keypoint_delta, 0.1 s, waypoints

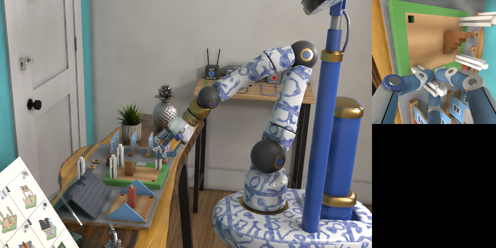R -69 659 1537, -62 78 1, -63 -51 58, 14, tips 0 -9 146, 9 6 147, -22 13 144. Base. Camera 753, 1 34 94, 100 -3 0

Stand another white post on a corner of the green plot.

R500503500491493508509508492t500500499i498501499m506496497 B500500500
